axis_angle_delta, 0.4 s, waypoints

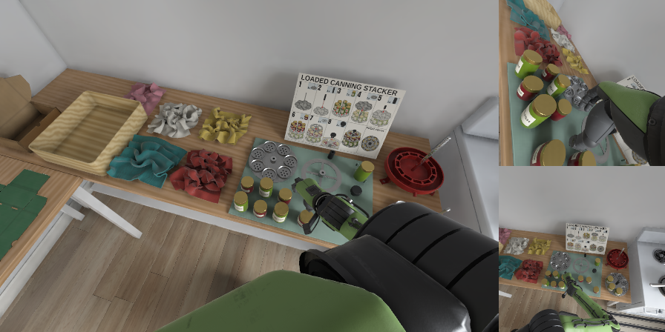R 337 -336 135, 13 -18 -98, 99 -1 13, 59, tips 15 10 124, 24 84 126, 7 84 125, -10 40 66. Base. Head -25 57. Camera 113 -30 853, 49 -23 -84, -42 -91 0

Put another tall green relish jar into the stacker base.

position: 1.0 6.7 1.4; rotation: 0.37 0.68 -0.63 9.2; gripper: 6.0; thumb: 0.0 0.0 0.0; index: 0.0 -0.1 0.0; middle: 0.0 0.0 0.0; ring: 0.0 0.0 0.0
base: 0.0 0.0 0.0
